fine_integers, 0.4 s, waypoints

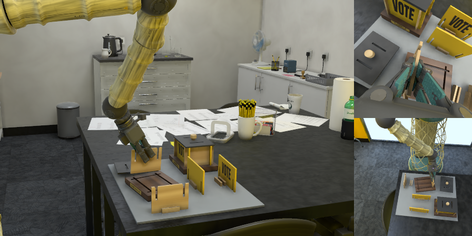R 686 -145 117, 54 -3 -84, -7 -100 -1, 5. Camera -103 -1468 635, 56 80 -24, 82 -57 1
68600,-14464,11666,30034,-1025,8740,500

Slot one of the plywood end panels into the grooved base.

68589,-14641,10961,30031,-1030,8744,0
